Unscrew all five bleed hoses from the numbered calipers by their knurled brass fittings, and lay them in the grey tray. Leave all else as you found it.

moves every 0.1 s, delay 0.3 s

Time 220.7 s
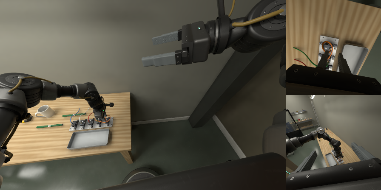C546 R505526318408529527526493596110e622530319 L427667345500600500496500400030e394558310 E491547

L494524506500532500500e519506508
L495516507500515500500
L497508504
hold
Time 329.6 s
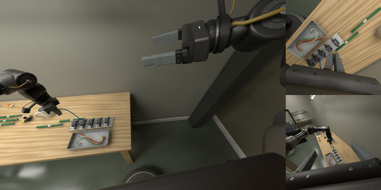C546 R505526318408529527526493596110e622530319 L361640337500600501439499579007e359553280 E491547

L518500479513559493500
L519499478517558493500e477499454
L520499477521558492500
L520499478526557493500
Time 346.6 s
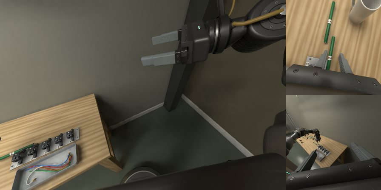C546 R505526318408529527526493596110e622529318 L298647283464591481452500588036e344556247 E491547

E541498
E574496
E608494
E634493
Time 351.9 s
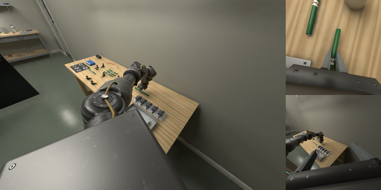C542 R585528255496529596600493507110e623531144 L493667448470591527567501574015e490573381 E562543

hold
hold
L500500500500500500525
hold
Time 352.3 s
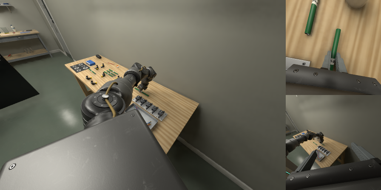C542 R585528255495529596600493507110e623531144 L493668448470591527567500574015e491575381 E562543

hold
hold
L500499499
L500497499
L500493500
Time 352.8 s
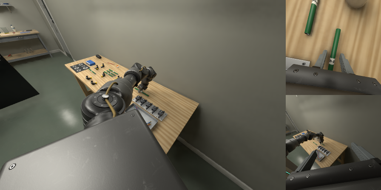C542 R585528255495529596600493507110e623531144 L493668448470591527567500574040e491575381 E562543

L500484500
L500472500
L499456499501501500500
L498444496501503501500
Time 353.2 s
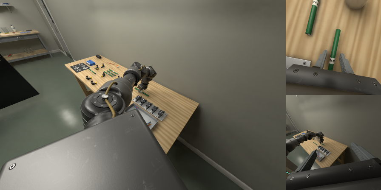C542 R585528255495529596600493507110e623531144 L493667448470591527567500574040e491574381 E562543

L495438490502508502500e457455507
L492439484504514504500e449459502
L488448477506520506500
L487459474508523507500
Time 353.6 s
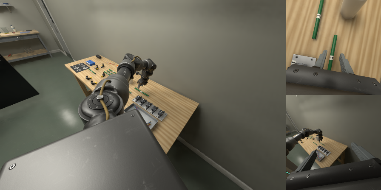C542 R585528255495529596600493507110e623531144 L493650447470591529569500572040e482562384 E562543

L487475475508522506500
L489487479507519504500
L493496486504512503500
L496500493502507502500
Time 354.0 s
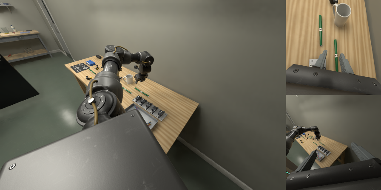C542 R585528255495529596600493507110e623531144 L489631439473586544585500552040e461551384 E562543

L500500497501503501500
hold
hold
L499500500
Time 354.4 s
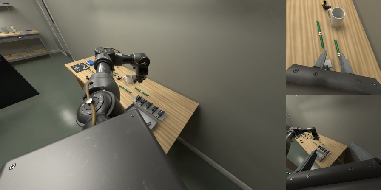C542 R585528255495529596600493507110e623531144 L487629434478582553592500538040e449552381 E562543

hold
hold
hold
hold
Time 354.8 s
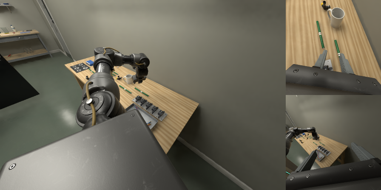C542 R585528255495529596600493507110e623531144 L487629434478582553592500538040e448552381 E562543

hold
hold
hold
hold
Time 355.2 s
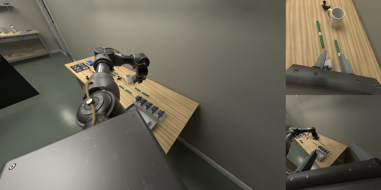C542 R585528255495529596600493507110e623531144 L486629434478582553592500538040e448552381 E562543

hold
hold
hold
hold
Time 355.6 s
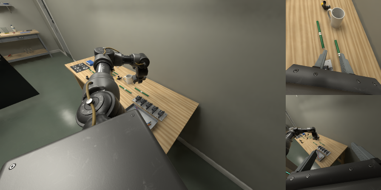C542 R585528255495529596600493507110e623531144 L486629434478582553592500538040e448552381 E562543

done
